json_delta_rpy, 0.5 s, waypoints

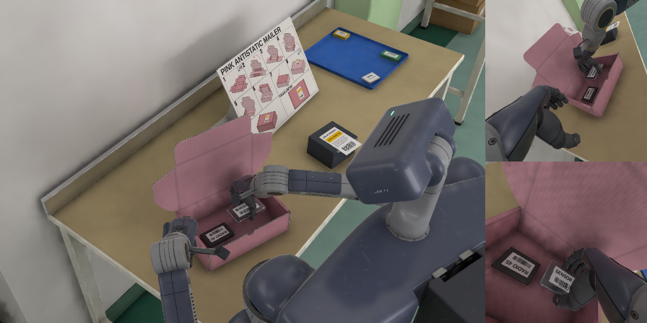R 565 -40 63, 2 0 -100, 100 0 2, 55, tips 15 8 124, 21 78 125, 4 79 125, -12 79 122, -27 74 109. L 449 194 173, 18 -12 -98, -80 56 -22, 67, tips 16 -6 124, 21 -88 126, 4 -88 125, -12 -89 122, -28 -90 109. Base. Camera -288 540 1241, 60 -40 -69, -55 -83 1

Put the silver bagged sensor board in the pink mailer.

{"right": {"position": {"x": -0.7, "y": -0.8, "z": -46.2}, "rotation": {"roll": 0.1, "pitch": -0.2, "yaw": 0.0}, "grip": 0.42, "thumb": {"thumb_x": -0.5, "thumb_y": 19.0, "thumb_z": -2.0}, "index": {"index_x": -0.6, "index_y": -9.6, "index_z": -1.2}, "middle": {"middle_x": 0.1, "middle_y": -5.3, "middle_z": -1.0}, "ring": {"ring_x": 0.0, "ring_y": -2.7, "ring_z": -0.5}, "little": {"little_x": 0.1, "little_y": -0.1, "little_z": 0.0}}, "left": {"position": {"x": -0.1, "y": -0.2, "z": 0.2}, "rotation": {"roll": -0.1, "pitch": 0.3, "yaw": 0.1}, "thumb": {"thumb_x": -0.2, "thumb_y": 0.6, "thumb_z": 0.0}, "index": {"index_x": 0.0, "index_y": -0.1, "index_z": 0.0}, "middle": {"middle_x": 0.0, "middle_y": -0.1, "middle_z": 0.0}, "ring": {"ring_x": 0.0, "ring_y": -0.2, "ring_z": 0.0}, "little": {"little_x": 0.1, "little_y": 0.0, "little_z": 0.0}}, "base": {"forward": 0.0, "left": 0.1, "turn_left": 0.0}}
